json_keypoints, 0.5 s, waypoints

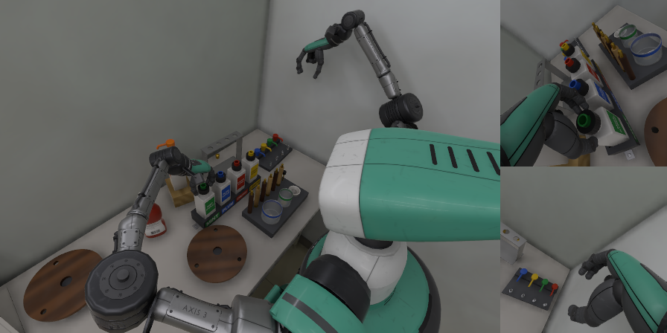R 517 -492 460, 0 0 -100, 100 -1 0, 53, tips 15 13 124, 24 80 126, 7 81 125, -10 40 66, -22 39 59. L 541 39 187, 1 2 -100, -10 100 1, 47, tips 15 -16 124, 24 -78 125, 6 -78 125, -10 -41 61, -22 -40 56. Base. Camera 97 348 800, 45 -57 -69, -74 -67 7
{"right": {"points": [517.5, -492.2, 579.7, 480.6, -491.7, 459.9, 553.3, -492.3, 459.6], "thumb": [15.3, 12.9, 124.2], "index": [23.8, 80.3, 125.6], "middle": [6.7, 80.9, 125.3], "ring": [-9.7, 39.9, 65.9], "little": [-21.5, 39.4, 59.2]}, "left": {"points": [540.4, 37.0, 306.9, 537.9, 72.0, 187.3, 544.3, 5.6, 186.4], "thumb": [14.7, -16.1, 124.4], "index": [23.5, -77.6, 125.2], "middle": [5.7, -78.1, 125.4], "ring": [-10.3, -40.9, 60.9], "little": [-21.7, -39.7, 56.0]}, "base": [0.0, 0.0, 0.000]}

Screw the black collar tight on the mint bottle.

{"right": {"points": [517.6, -492.5, 580.1, 480.9, -492.1, 460.2, 553.6, -492.7, 459.9], "thumb": [15.3, 13.0, 124.2], "index": [24.2, 80.2, 124.9], "middle": [6.5, 81.6, 125.4], "little": [-21.3, 39.4, 59.0]}, "left": {"points": [540.8, 37.5, 308.0, 514.6, 56.9, 187.8, 568.8, 17.4, 188.3], "thumb": [14.6, -15.7, 124.4], "index": [23.5, -77.8, 125.2], "middle": [5.8, -78.0, 125.4], "ring": [-10.2, -40.1, 66.0], "little": [-21.7, -39.7, 58.0]}, "base": [0.0, 0.1, 0.000]}
